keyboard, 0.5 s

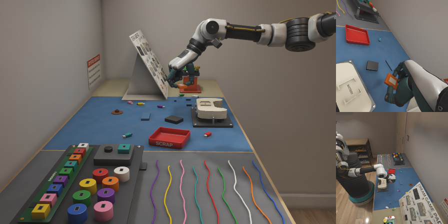R 46 276 1122, -2 100 4, -91 0 -42, 15, tips 17 25 106, 17 67 108, 6 45 66, -10 42 58, -21 41 53. Base. Camera 372, 0 31 95, 100 0 0

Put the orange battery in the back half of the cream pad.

> d1 x15 B -25 13 -7.0
